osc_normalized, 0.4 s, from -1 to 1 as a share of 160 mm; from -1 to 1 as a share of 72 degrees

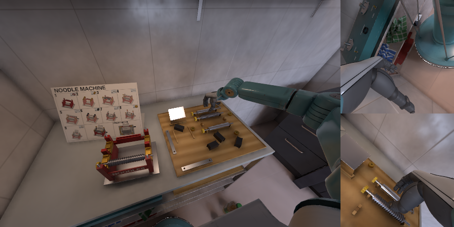R 592 -408 901, 0 1 -100, 100 -1 0, 34, tips 15 23 124, 21 71 126, 4 72 125. L 25 337 610, -38 27 -89, -88 21 43, 96, tips 15 12 123, 21 -106 124, 4 -106 125. Base. Head -17 43. Camera 149 -25 1360, 69 -22 -69, -30 -95 0

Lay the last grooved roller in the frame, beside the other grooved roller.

[-0.025, -0.134, -0.064, -0.008, -0.004, 0.001, 0.30, 0.000, 0.000, 0.000, 0.000, 0.000, 0.000, 0.000, 0.000, 0.000, 0.000, 0.000, 0.000, 0.000, 0.000, 0.000, -1.00, 0.000, 0.000, 0.000, 0.000, 0.000, 0.000, 0.000, 0.000, 0.000, 0.000, 0.000, 0.000, 0.000, 0.000]
